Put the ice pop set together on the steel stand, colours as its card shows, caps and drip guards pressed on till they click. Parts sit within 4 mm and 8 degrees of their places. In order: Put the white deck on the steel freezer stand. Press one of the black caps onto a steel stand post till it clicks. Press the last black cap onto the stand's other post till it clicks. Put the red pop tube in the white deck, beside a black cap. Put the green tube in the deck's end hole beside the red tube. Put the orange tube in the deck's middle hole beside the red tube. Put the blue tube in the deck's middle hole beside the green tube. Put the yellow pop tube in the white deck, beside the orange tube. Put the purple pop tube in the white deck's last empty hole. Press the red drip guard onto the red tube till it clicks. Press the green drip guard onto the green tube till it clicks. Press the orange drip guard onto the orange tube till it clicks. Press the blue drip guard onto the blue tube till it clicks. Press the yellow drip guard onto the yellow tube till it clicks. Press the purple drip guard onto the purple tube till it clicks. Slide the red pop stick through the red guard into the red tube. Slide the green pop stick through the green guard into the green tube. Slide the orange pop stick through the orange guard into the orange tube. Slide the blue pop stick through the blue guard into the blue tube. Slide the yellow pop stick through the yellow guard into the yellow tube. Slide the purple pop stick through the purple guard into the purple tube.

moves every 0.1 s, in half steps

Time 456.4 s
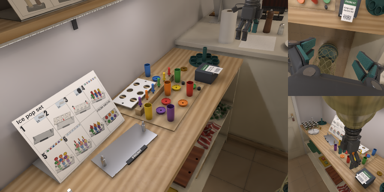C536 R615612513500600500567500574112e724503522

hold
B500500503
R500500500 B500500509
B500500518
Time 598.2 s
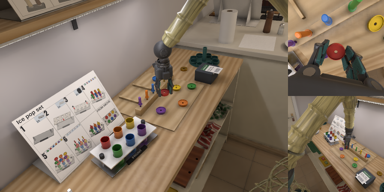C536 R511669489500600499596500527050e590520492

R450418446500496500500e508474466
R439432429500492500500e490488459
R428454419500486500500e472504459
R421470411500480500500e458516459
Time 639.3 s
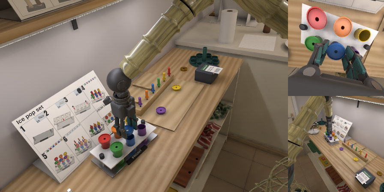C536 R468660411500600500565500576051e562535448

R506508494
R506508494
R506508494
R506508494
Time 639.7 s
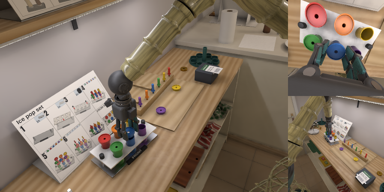C536 R469662410500600500565500576051e561535447

R504510495
R503510498
R502508499
R500508500
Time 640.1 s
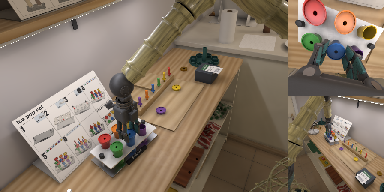C536 R470664409500600500565500576051e561536446

R500510500
R500510500
R500510500
R500510500
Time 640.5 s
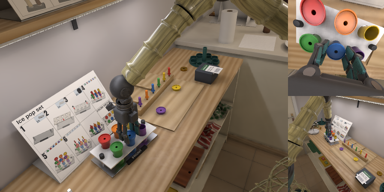C536 R470667410500600500565500576051e560537446

R500510500
R500510500
R500514500
R500518500
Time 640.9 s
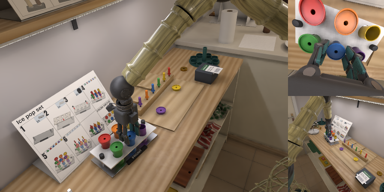C536 R470667409500600500565500576051e560538446

R500500500
hold
hold
hold
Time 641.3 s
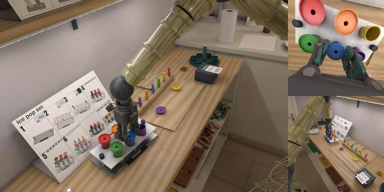C536 R470667409500600500565500576051e560537446

hold
hold
R500502500500500500510
hold
hold
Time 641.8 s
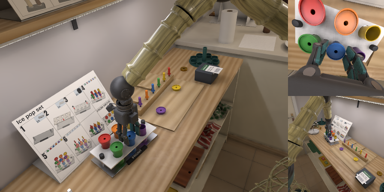C536 R470668410500600500564500576060e560537446

hold
hold
R502498499
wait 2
R501480502
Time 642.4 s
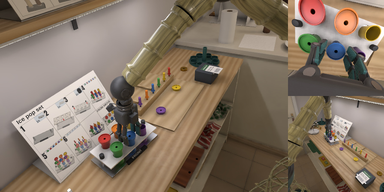C536 R470667409500600500565500576061e560537446

R505460509
R517454529
R532464555
R542480582e536462558
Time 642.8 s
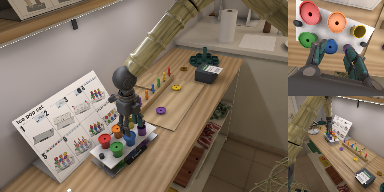C536 R473659416499600500564501576061e565530450

R551494597e537468569
R556504606e539472572
R559508607e538476570
R559510607e538478570
